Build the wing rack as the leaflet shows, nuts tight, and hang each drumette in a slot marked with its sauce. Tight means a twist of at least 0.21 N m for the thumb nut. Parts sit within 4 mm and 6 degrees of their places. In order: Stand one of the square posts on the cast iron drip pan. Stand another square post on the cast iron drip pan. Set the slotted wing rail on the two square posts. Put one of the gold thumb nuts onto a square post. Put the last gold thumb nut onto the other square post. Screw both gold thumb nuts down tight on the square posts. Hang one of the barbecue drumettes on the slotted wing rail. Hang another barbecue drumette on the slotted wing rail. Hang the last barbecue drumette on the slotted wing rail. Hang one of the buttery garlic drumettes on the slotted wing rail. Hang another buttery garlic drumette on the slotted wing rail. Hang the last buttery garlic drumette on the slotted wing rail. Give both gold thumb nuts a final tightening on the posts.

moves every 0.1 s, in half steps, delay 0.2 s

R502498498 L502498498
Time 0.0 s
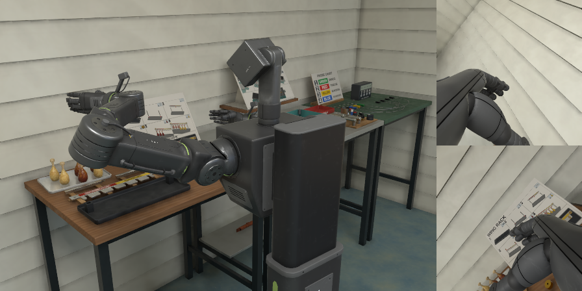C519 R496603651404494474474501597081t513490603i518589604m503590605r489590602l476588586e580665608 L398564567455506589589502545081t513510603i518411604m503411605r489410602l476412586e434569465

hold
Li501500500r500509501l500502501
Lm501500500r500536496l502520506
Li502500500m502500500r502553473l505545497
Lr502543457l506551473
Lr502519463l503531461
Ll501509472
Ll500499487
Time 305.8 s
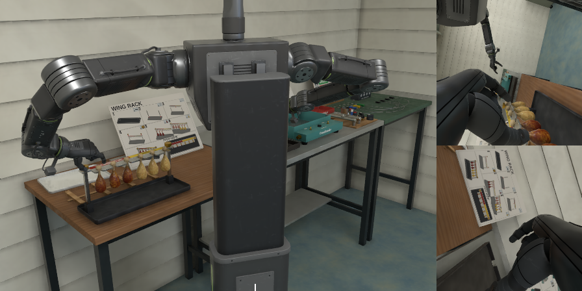C519 R549617673486579559410465525045t513499605i513577605m505537563r492534555l482533550e630559600 L404614547510579561408531475030t513490605i513431605m505464562r492466555l482467550e419539479

R397496425511472493500t500504500i500494500
R397498425511472493500t500504500i500494500
R397500425511474493500t500504500i500494500
R399500423511474493500t500504500i500495500
R399500423511474493500t500504500i500495500
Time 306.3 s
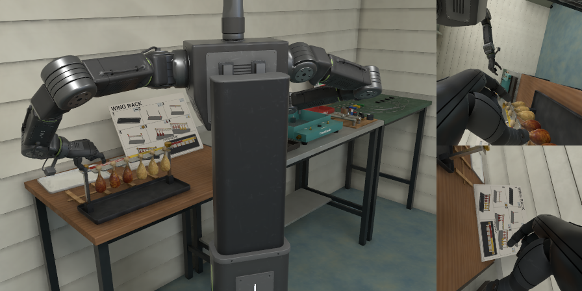C519 R525616657478575562405470503035t513504605i513566605m505537563r492534555l482533550e625566604 L404614547510579561408531475030t513490605i513431605m505464562r492466555l482467550e419539479

R399500425511472493500t500504500i500495500
R397498425511472493500t500504500i500496500
R399498425511472493500t500504500i500496500e430546547
R399500425511474493500t500505500i500496500e422544549
R399500425511474493500t500505500i500496500
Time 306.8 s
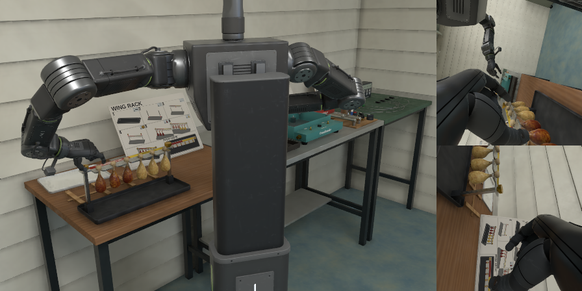C519 R504616641470572563405476482026t513510605i513560605m505537563r492534555l482533550e613578613 L404614547510579561408531475030t513490605i513431605m505464562r492466555l482467550e419539479

R399500423511474493500t500505500i500496500
R399498425511472493500t500505500i500496500
R399498425511472493500t500505500i500496500
R399500425511474493500t500505500i500496500
R399502423511474493500t500505500i500496500
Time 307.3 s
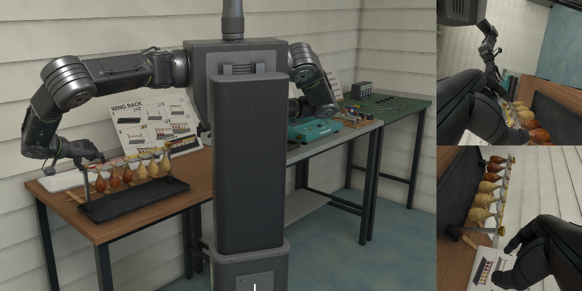C519 R480616624461568562409484461016t513517605i513554605m505537563r492534555l482533550e591588623 L404614547510579561408531475030t513490605i513431605m505464562r492466555l482467550e419539479

R401504425511474493500t500505500i500495500e378516521
R403512425511474493500t500505500i500496500e379510513
R405524427511474493500t500505500
R407536429511474493500t500506500
R410544435508476495500t500506500
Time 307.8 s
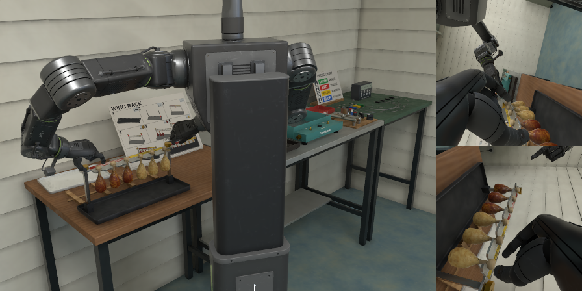C519 R457619607454565560418494443005t513525605i513548605m505537563r492534555l482533550e563592627 L404614547510579561408531475030t513490605i513431605m505464562r492466555l482467550e419539479

R423546460506482496500t500503499i501498499
R441540486504488498500t501510497i502490497m500500498r500500499l501500499
R466526502t500504499i500497499m500500499r499500500l501500500
Rt500511497i501492497m500500498r500500498l500500499
R500504502498498500500t500511496i501491496m500500497r500500497l500500498
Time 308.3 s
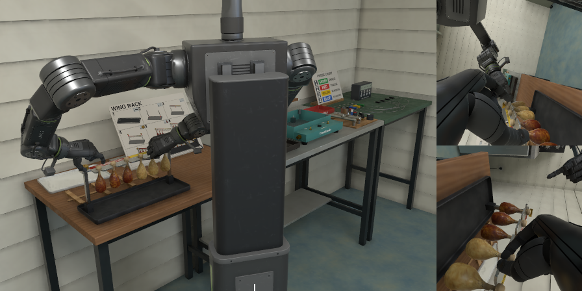C519 R440628599448564557426500433000t513533603i514543604m505537562r492534555l482533549e546594623 L403614547510579561408531475030t513490605i513431605m505464562r492466555l482467550e419539479

Rt499497501i499504501m500500501r500500501l500500501
Rt500496501r500500502
hold
R500498504
R497498508
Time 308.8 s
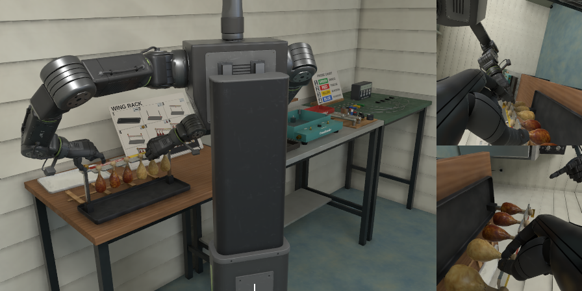C519 R439628599448564556427500432000t513531604i514547605m505537562r492534555l482533550e545593623 L404614547510579561408531475030t513490605i513431605m505464562r492466555l482467550e419539479

R495498510
R493500510
R493500512
R493500512
R493498510
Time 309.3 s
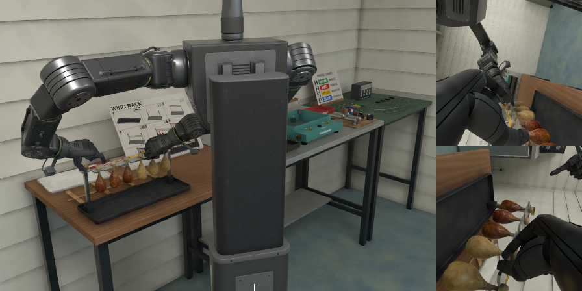C519 R438629602448564556427500432000t513531604i514547605m505537562r492534555l482533550e544592624 L404614547510579561408531475030t513490605i513431605m505464562r492466555l482467550e419539479

R493498510
hold
hold
Rt499499501
hold
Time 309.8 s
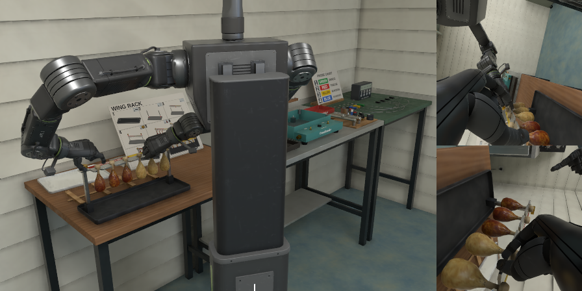C519 R436628603448564556427500432000t514532604i514547605m505537562r492534555l482533550e544591624 L404614547510578561408531475030t513490605i513431605m505464562r492466555l482467550e419539479

Rt498499501
hold
R502502500
R504502498
R506502494t498499500
R509500493
R509496487498500498500t498499500
R505492482
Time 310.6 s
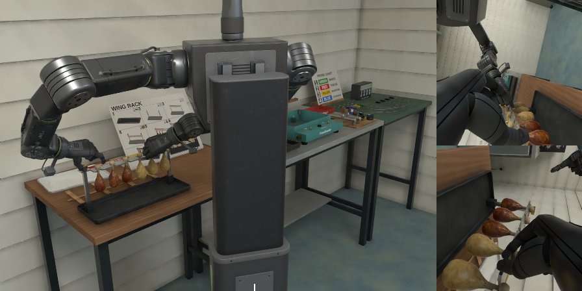C519 R437628602448564556427500432000t512531605i514547605m505537562r492534555l482533550e544592624 L404614547510579561408531475030t513490605i513431605m505464562r492466555l482467550e419539479

R493488479494500496500
R483486479492500493500t501500500
R479484482493500491500
R481486485492500493500
R489490489e480498495
